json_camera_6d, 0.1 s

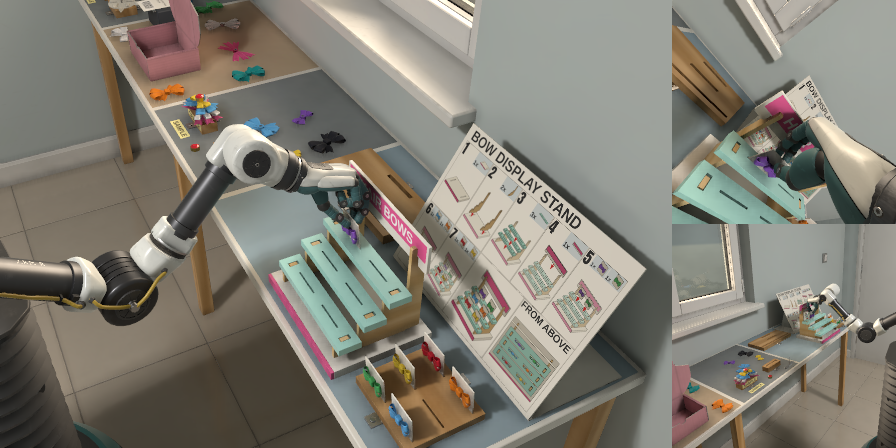R 25 -11 1263, 39 78 49, 83 -52 19, 4, tips 14 37 124, 23 56 125, 6 56 125, -10 43 56, -22 42 51. Base. Camera 1735, 0 -77 -64
{"arm": {"position": [0.025, -0.011, 1.263], "rotation": [-0.401, -0.333, 0.854, 0.831, -0.525, 0.186], "gripper": 0.004, "thumb": [0.014, 0.037, 0.124], "index": [0.023, 0.056, 0.125], "middle": [0.006, 0.056, 0.125], "ring": [-0.010, 0.043, 0.056], "little": [-0.022, 0.042, 0.051]}, "base": [0.000, 0.000, 0.000]}

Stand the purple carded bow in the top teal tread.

{"arm": {"position": [0.024, -0.011, 1.263], "rotation": [-0.400, -0.330, 0.855, 0.831, -0.525, 0.186], "gripper": 0.013, "thumb": [0.015, 0.034, 0.124], "index": [0.024, 0.061, 0.126], "middle": [0.006, 0.060, 0.125], "ring": [-0.010, 0.042, 0.059], "little": [-0.022, 0.041, 0.054]}, "base": [0.000, 0.000, 0.000]}
